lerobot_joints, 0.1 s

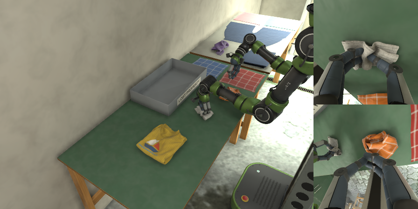R joints 9 1 111 55 -98 112, 484 -158 162, 7 25 -97, -25 -93 -26, 0, tips 0 -5 144, 12 3 146, -12 4 146. L joints -13 9 84 14 -65 160, 531 93 23, -17 3 -99, 84 -52 -16, 7, tips 0 12 143, 12 -12 145, -12 -13 144. Torso joints 698. Base. Camera 53 1164 1004, 49 -61 -62, -80 -59 -4
{"right_j1.pos": 9.0, "right_j2.pos": 0.8, "right_j3.pos": 111.4, "right_j4.pos": 55.5, "right_j5.pos": -97.9, "right_j6.pos": 111.7, "right_grip.pos": 0, "right_thumb_x.pos": 0.0, "right_thumb_y.pos": -4.6, "right_thumb_z.pos": 144.5, "right_index_x.pos": 11.5, "right_index_y.pos": 3.4, "right_index_z.pos": 146.4, "right_middle_x.pos": -11.5, "right_middle_y.pos": 4.2, "right_middle_z.pos": 145.7, "left_j1.pos": -12.8, "left_j2.pos": 8.8, "left_j3.pos": 84.2, "left_j4.pos": 13.8, "left_j5.pos": -64.8, "left_j6.pos": 159.7, "left_grip.pos": 6, "left_thumb_x.pos": 0.0, "left_thumb_y.pos": 11.9, "left_thumb_z.pos": 143.1, "left_index_x.pos": 11.5, "left_index_y.pos": -12.1, "left_index_z.pos": 145.0, "left_middle_x.pos": -11.5, "left_middle_y.pos": -12.6, "left_middle_z.pos": 144.5, "t1.pos": 697.6, "forward.pos": 0.0, "left.pos": 0.0, "turn_left.pos": 0.0}

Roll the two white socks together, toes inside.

{"right_j1.pos": 9.0, "right_j2.pos": 0.9, "right_j3.pos": 111.5, "right_j4.pos": 55.4, "right_j5.pos": -97.9, "right_j6.pos": 111.7, "right_grip.pos": 0, "right_thumb_x.pos": 0.0, "right_thumb_y.pos": -3.7, "right_thumb_z.pos": 144.2, "right_index_x.pos": 11.5, "right_index_y.pos": 2.2, "right_index_z.pos": 145.9, "right_middle_x.pos": -11.5, "right_middle_y.pos": 3.6, "right_middle_z.pos": 145.0, "left_j1.pos": -12.7, "left_j2.pos": 8.4, "left_j3.pos": 84.9, "left_j4.pos": 13.7, "left_j5.pos": -65.4, "left_j6.pos": 159.8, "left_grip.pos": 0, "left_thumb_x.pos": 0.0, "left_thumb_y.pos": 3.9, "left_thumb_z.pos": 140.1, "left_index_x.pos": 11.5, "left_index_y.pos": -6.1, "left_index_z.pos": 143.0, "left_middle_x.pos": -11.5, "left_middle_y.pos": -5.8, "left_middle_z.pos": 142.6, "t1.pos": 697.3, "forward.pos": -0.1, "left.pos": 0.0, "turn_left.pos": 0.0}
